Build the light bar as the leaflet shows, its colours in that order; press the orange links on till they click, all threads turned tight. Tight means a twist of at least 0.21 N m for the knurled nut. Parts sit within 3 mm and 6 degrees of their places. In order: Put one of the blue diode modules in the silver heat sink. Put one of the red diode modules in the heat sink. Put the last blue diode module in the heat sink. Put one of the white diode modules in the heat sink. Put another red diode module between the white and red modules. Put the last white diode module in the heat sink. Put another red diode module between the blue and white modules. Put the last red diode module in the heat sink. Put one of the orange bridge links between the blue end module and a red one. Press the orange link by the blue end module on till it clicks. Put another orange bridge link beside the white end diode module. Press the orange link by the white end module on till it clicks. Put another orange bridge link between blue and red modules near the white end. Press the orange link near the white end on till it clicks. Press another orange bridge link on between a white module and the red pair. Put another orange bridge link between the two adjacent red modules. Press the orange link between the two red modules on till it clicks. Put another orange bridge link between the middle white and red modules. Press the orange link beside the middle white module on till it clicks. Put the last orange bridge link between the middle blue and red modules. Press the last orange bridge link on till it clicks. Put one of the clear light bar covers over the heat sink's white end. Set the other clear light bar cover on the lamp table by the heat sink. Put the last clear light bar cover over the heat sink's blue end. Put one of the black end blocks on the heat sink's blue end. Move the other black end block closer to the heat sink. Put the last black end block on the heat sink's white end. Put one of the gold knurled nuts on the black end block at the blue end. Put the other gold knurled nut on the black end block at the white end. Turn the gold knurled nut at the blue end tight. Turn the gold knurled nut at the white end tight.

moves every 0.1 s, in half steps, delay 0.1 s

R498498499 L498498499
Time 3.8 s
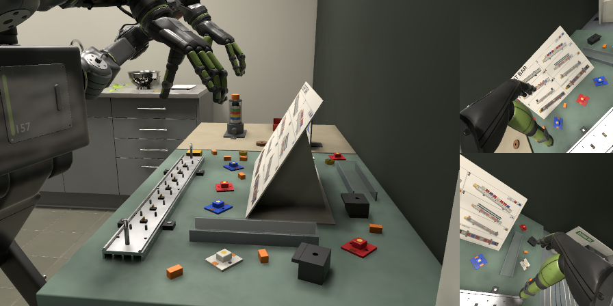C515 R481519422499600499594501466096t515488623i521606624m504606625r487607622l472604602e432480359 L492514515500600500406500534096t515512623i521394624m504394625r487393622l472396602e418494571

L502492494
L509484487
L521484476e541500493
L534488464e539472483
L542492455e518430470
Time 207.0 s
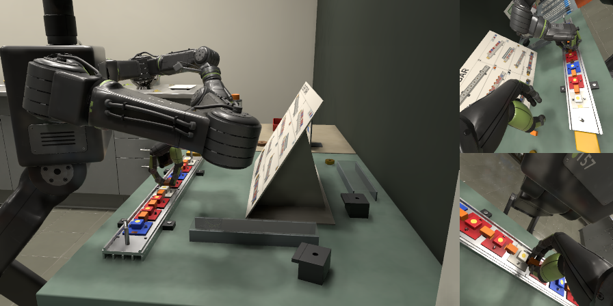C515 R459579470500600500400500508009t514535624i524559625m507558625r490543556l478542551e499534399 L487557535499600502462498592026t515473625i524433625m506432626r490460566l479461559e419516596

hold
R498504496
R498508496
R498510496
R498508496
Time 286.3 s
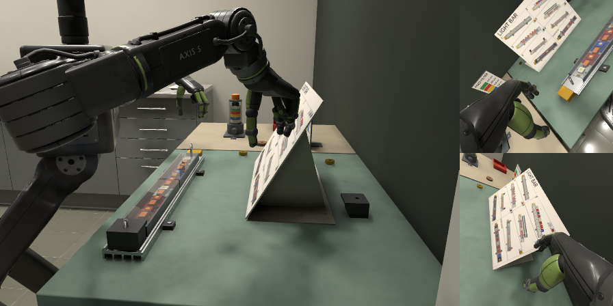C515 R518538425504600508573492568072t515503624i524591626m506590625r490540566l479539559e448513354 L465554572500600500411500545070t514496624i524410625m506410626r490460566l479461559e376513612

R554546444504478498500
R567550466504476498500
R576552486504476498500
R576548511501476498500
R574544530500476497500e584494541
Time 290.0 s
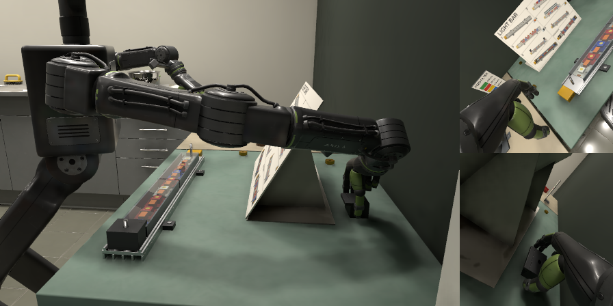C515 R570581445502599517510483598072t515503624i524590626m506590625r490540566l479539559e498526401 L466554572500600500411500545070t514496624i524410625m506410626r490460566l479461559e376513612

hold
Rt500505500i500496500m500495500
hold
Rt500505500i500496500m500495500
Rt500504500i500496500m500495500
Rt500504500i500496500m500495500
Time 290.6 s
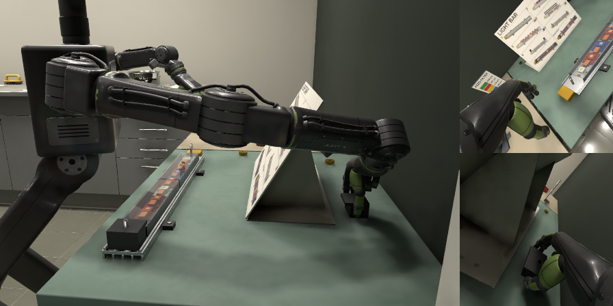C515 R570581445502599517510483598063t515508624i524587626m506585625r490540566l479539559e498526401 L466554572500600500411500545070t514496624i524410625m506410626r490460566l479461559e376513612

Rt500504500i500496500m500495500
Rt500499500i500496500m500499500
Rt500499500i500495500
Ri500499500m500501500
Rt500509499i500498499m500496499
Rt501517498i499495499m500492498r500500497l501501498
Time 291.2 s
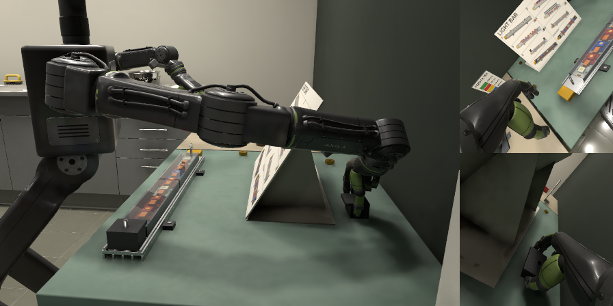C515 R570581445502599517510483598057t515509624i524581626m506582625r490540566l479539559e498526401 L466554572500600500411500545070t514496624i524410625m506410626r490460566l479461559e376513612

Rt501522497i499491499m500490498
Ri499490499m500490498r500500497l501500497
Rt501521497i499488499m500488498r500500497l500500498
R497496497r500500497l500500498
R497486495i499489499r500500497l500500498
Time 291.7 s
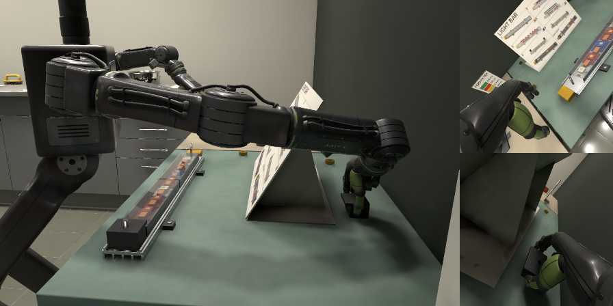C515 R570581445502599517510483598053t515512624i524580625m506580625r490540562l479539556e498526401 L466554572500600500411500545070t514496624i524410625m506410626r490460566l479461559e376513612

R492474488500498500500
R471472464502494501500r500501497l500501498
R449476434503492500500
R434478418506490500500l500501498e450484408
R424480417504488501500e445482414
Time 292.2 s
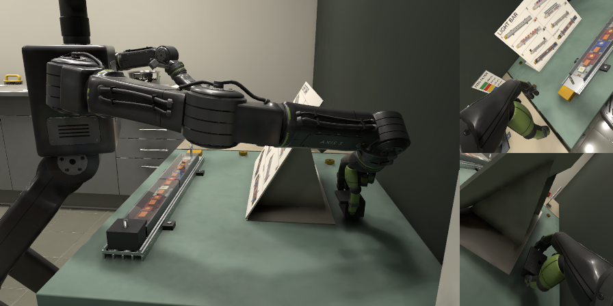C515 R562576435501598518505482598053t515512624i524580625m507580625r490541558l479540553e493523391 L466554573500600500411500545070t514496624i524410625m506410626r490460566l479461559e376513612

R416480423503486503500r499501499l500501498e441488422
R409480431503486503500e431488424
R405478441504486501500
R400478453503484503500t502522497r500502499
R395478472503484503500
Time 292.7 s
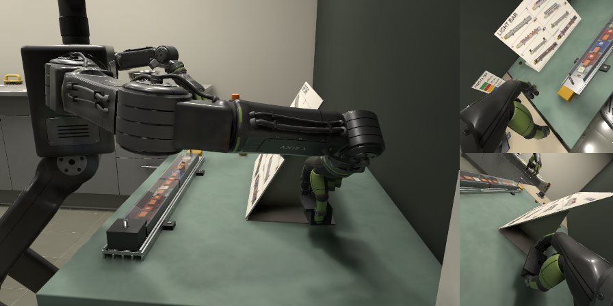C515 R538571416498598521493479598053t515512624i524580625m507580625r490541557l478541551e475519368 L466554572500600500411500545070t514496624i524410625m506410626r490460566l479461559e376514612

R392478493503484503500
R395478520500484503500
R401482546499484502500
R417492571497486500500
R434500588497488500500
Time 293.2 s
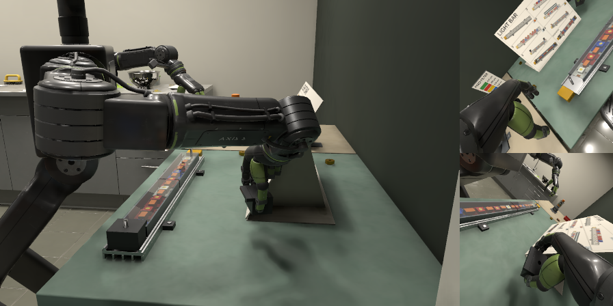C515 R509566420494598520479479595053t516512624i524580625m506580625r490543556l478541551e456517357 L465554572500600500411500545070t514496624i524410625m506410626r490460566l479461559e376514612

R451508601499490502500
R466514609500492500500e547502520
R475518611498492499500
R480520610500494497500
R483524613500494497500
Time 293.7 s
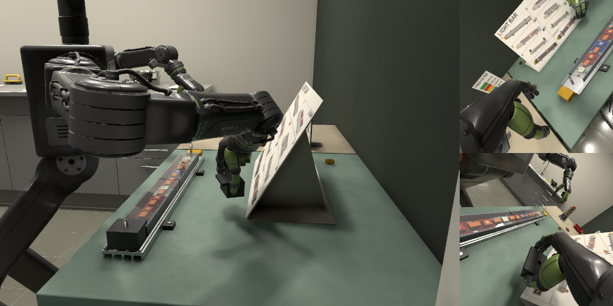C515 R498570449493598517470482594053t516512624i524580625m506580625r490543556l478541551e463518360 L465554572500600500411500545070t514496624i524410625m506410626r490460566l479461559e376513612

R487522609500494497500e576512559
R489522604500494497500e574506565
R492522594500496497500
R495522560
R497522524
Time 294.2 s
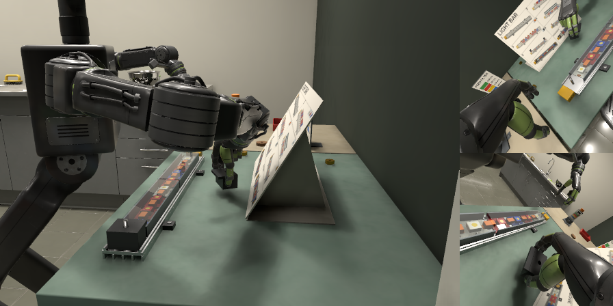C515 R495577477494599515465483592053t516512624i524580625m506580625r490543556l478541551e484521377 L466554573500600500411500545070t514496624i524410625m506410626r490460566l479461559e376513612

R499512504501500498500
R498502499
hold
R500498497
hold
hold
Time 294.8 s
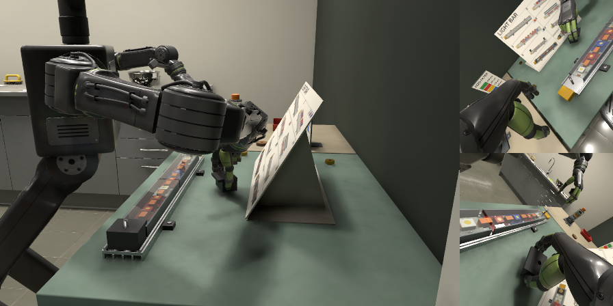C515 R495579478494599516465483592053t516512624i524580625m506580625r490543556l478541551e486523380 L465554572500600500411500545070t514496624i524410625m506410626r490460566l479461559e376513612

Rt500522497i500490499
R500498497
hold
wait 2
R500502500
R500506500
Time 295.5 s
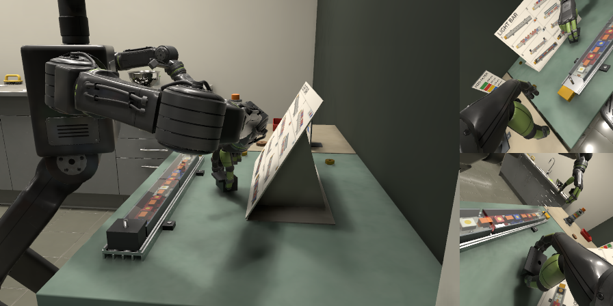C515 R495579478494599516465483592053t515512624i524580625m507580625r490543556l478541551e486523379 L465554572500600500411500545070t514496624i524410625m506410626r490460566l479461559e376513612

R498510499
R500510497
R500510497
R498510499
R498498499t502522497m499489498
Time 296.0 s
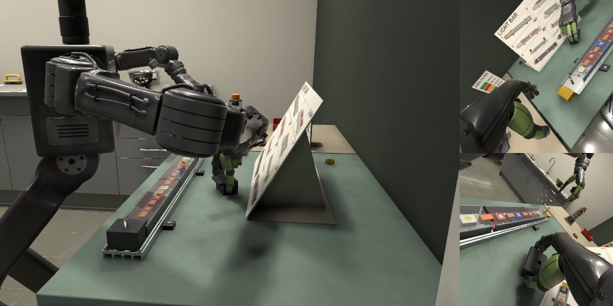C515 R495582478494599516465483592053t515512624i524580625m507580625r490543556l478541551e486524380 L465554572500600500411500545070t514496624i524410625m506410626r490460566l479461559e376513612

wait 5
Rt502519498i499492499m500491498
Rt501508500i500496500m500496500
Rt500499500i500501500m500501500
Rt500497500i500503500m500503500
R500492497t500496500i500505500m500505500
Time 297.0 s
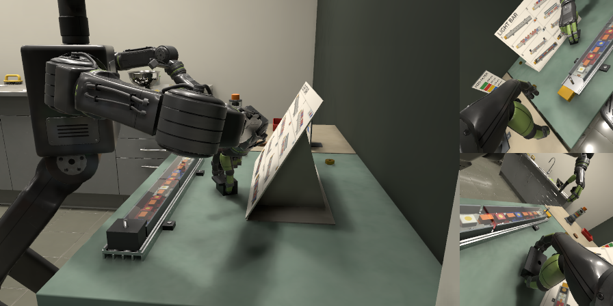C515 R495582478494599516465483592055t515510624i524581625m506581626r490543556l478541551e486524380 L465554572500600500411500545070t514496624i524410625m506410626r490460566l479461559e376513612

R500482497t500491500i500510500m500510500r500498503l500499503
R498472499t500494500i500508500m500507500r500497504
R498466499497502500500t500497500i499504500r500498506l501498506
R504456495483514495500
R509454492473526492500l500500503
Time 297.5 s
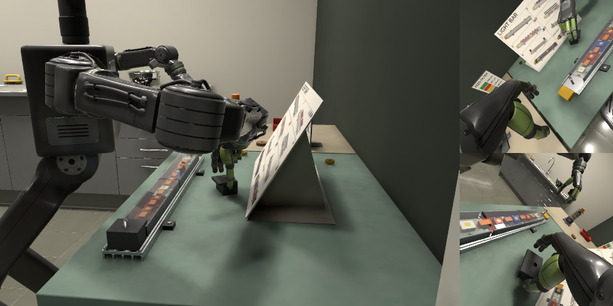C515 R495576478494599515466484593073t515503624i524591625m506590626r490540560l478540554e486522379 L466554572500600500411500545070t514496624i524410625m506410626r490460566l479461559e376513612

R508480494480522493500r500500502l500500502
R505508494490510496500r500500502
R502514494r500500502
Rr500500502l501500501
R498500499500500500500
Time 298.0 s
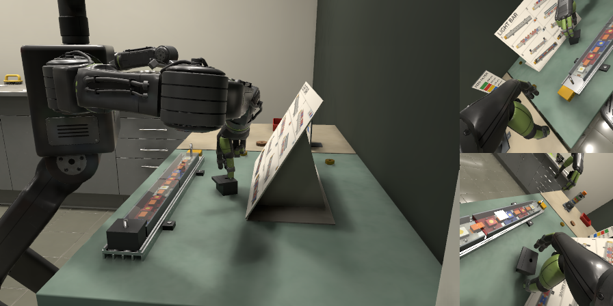C515 R497573476500600500479500598072t515503624i523590625m506590626r490540564l478539558e487515381 L465554573500600500411500545070t514496624i524410625m506410626r490460566l479461559e376513612

R498498499
hold
R496500502500496500500
R495504506500494500500
R493512508500490500500
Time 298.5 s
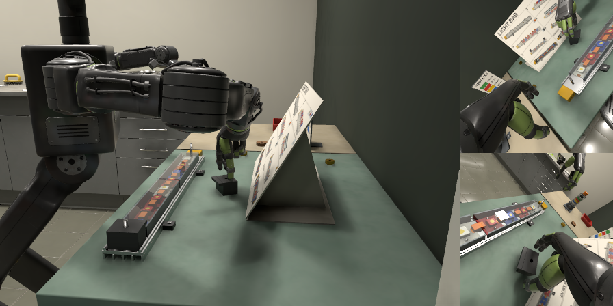C515 R496574476500600500477500597072t515503624i523590625m506590626r490540566l479539559e487515381 L465554572500600500411500545070t514496624i524410625m506410626r490460566l479461559e376513612

R492518506500488500500e511500515
R493522505e506504508
R497524500e503508505
R498520499e502510504
R500512497
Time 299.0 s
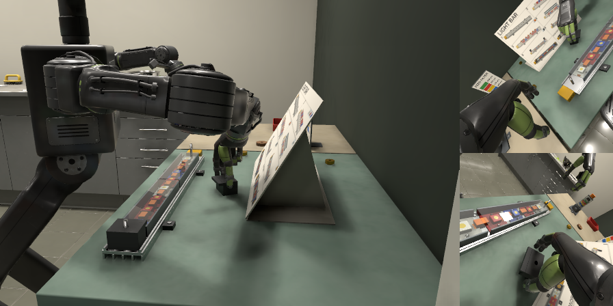C515 R495579478500600500471500596072t515503624i523590625m506590626r490540566l479539559e489517384 L466554573500600500411500545070t514496624i524410625m506410626r490460566l479461559e376513612

hold
hold
hold
Rt500505500i500495500m500495500
hold
Rt500505500i500495500m500495500
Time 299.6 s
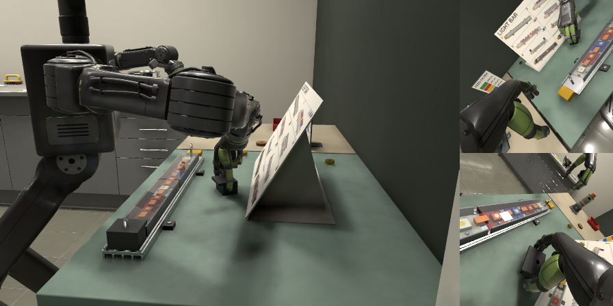C515 R495580478500600500472500596070t515504624i523589625m506589626r490540566l479539559e489518384 L465554572500600500411500545070t514496624i524410625m506410626r490460566l479461559e376513612

Rt500505500i500495500m500495500
Ri500495500m500495500
Rt500504500i500495500m500495500
Rt500499500i500495500m500499500
Ri500495500
Rt500505500i500499500m500497499
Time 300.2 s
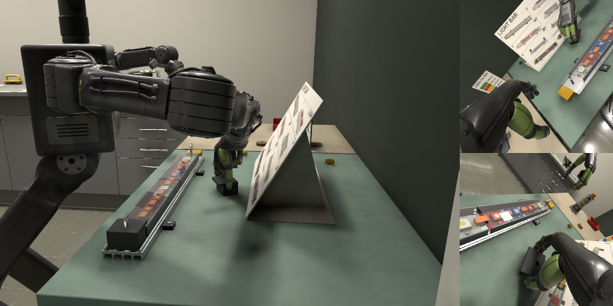C515 R495580478500600500472500596056t515510624i523581626m506582626r490540566l479539559e489518384 L465554573500600500411500545070t514496624i524410625m506410626r490460566l479461559e376513612

Rt501515499i500497499m500493498r500500498l500500498
Rt501523497i499493499m500490498r500500497
Ri499491499r500500497l501500497
Rt501522497i499489499m499488498r500500497
Rt501521497r500500497l501500498
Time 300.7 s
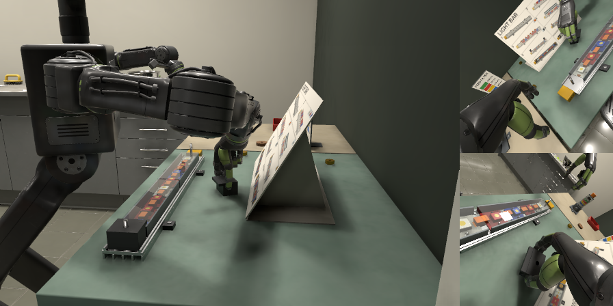C515 R495580478500600500472500596053t515512624i523580625m507581625r490540563l479539557e489518384 L466554572500600500411500545070t514496624i524410625m506410626r490460566l479461559e376513612

R498496499r500500497l500500498
R498484499r500500497l500500498
R499466502501496498500
R494440510500486500500r500501497l500501498
R487420524500474500500
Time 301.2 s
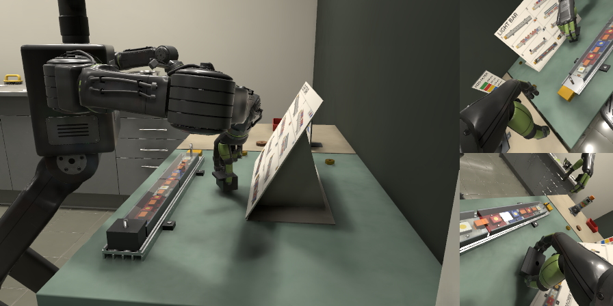C515 R495575478500600500469500595053t515512624i523579625m506580625r490540559l479539554e489517384 L466554572500600500411500545070t514496624i524410625m506410626r490460566l479461559e376513612

R479422545500464500500
R469434566500458500500r500501499l500501499e542470582
R464452578500456500500e543476596
R460468582500454500500e540492609
R457482585500452500500r499501499l500501499e533500620
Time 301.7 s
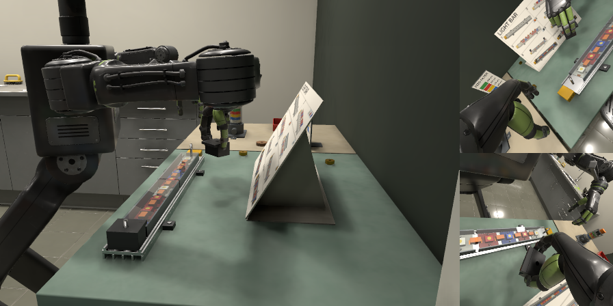C515 R488558494500600500436500577053t515512624i523579625m506580625r490542557l478541552e498510401 L466554573500600500411500545070t514496624i524410625m506410626r490460566l479461559e376513612

R457492585500452500500e524504622
R456496587502450501500e513506625
R456496587502452501500e501506626
R455498588500454500500e489506631
R454498590501456498500e478508632
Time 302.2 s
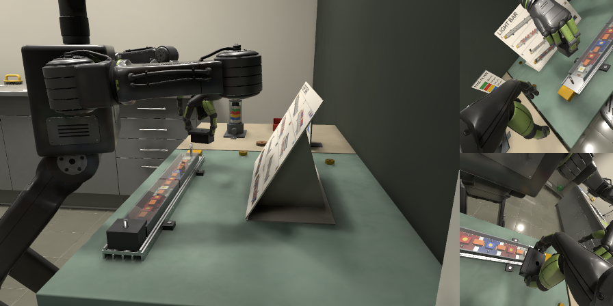C515 R476557519500600500408500540053t515512624i523579625m506580625r490542556l478542551e504510435 L466554573500600500411500545070t514496624i524410625m506410626r490460566l479461559e376513612

R456506587501462498500e467508623
R463514576501470498500e462510607
R475522544500480500500e472514566
R491524513
R500516497
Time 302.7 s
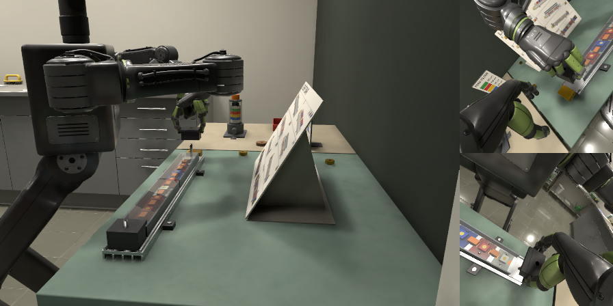C515 R467561538500600499401500512053t515512624i523579625m506580625r490542556l478542551e496513464 L465554573500600500411500545070t514496624i524410625m506410626r490460566l479461559e376513612

hold
hold
Rt500521497r500501500
hold
hold
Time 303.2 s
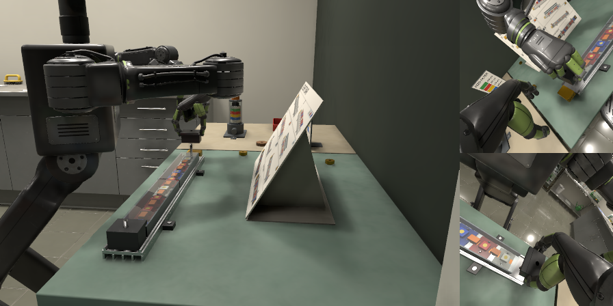C515 R468562538500600500401500513053t515512624i523579625m506580625r490542556l478542551e496514465 L466554573500600500411500545070t514496624i524410625m506410626r490460566l479461559e376513612

R498498496
R495498493
R494500492
R497506495
R498508496
R497508497
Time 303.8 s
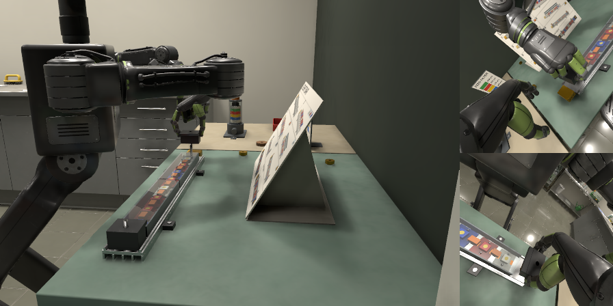C515 R467563537500600500401500513053t515512624i523579625m506580625r490543556l478542551e496515464 L466554573500600500411500545070t514496624i524410625m506410626r490460566l479461559e376513612

R498510499
R500510497
R498508496
R497508497
R498510499
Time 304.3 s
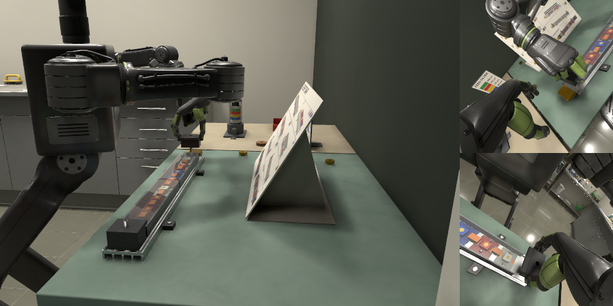C515 R467566537500600500401500513053t515512624i523579625m506580625r490543556l478542551e496517464 L466554573500600500411500545070t514496624i524410625m506410626r490460566l479461559e376513612

R498510499
R498508496
R498508496
R500508497
R498508499
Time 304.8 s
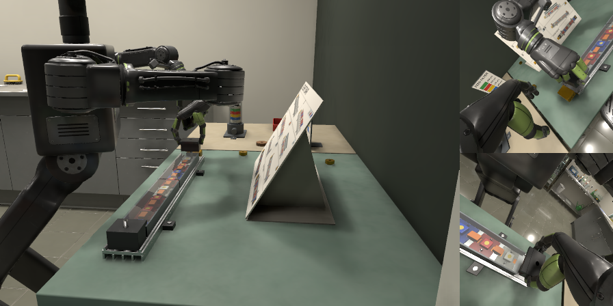C515 R467569537500600500401500513053t515512624i523579625m506580625r490543556l478542551e496519464 L466554573500600500411500545070t514496624i524410625m506410626r490460566l479461559e376513612

R498510499
R497510497
R497508497
R498508499
R500508500e498496506
